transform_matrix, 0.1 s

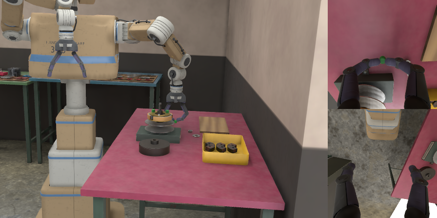R 284 7 280, 0 0 -100, 0 100 0, 126, tips 0 -74 146, 0 74 147. L 173 496 41, 0 0 -100, 18 98 0, 9, tips 0 13 130, 0 -12 131. Base. Camera 1871 270 513, -97 10 -23, 9 100 3
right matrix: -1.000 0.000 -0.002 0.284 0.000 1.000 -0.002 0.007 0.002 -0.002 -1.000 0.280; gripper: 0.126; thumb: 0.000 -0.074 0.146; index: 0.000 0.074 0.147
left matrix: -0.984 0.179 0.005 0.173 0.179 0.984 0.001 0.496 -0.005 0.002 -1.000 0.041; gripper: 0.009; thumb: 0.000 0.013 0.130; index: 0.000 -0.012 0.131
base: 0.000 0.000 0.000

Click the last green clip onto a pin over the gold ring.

right matrix: -1.000 0.000 -0.003 0.284 0.000 1.000 -0.002 0.007 0.003 -0.002 -1.000 0.280
left matrix: -0.984 0.180 0.004 0.197 0.180 0.984 -0.001 0.482 -0.004 0.000 -1.000 0.103; gripper: 0.000; thumb: 0.000 0.002 0.123; index: 0.000 0.006 0.119
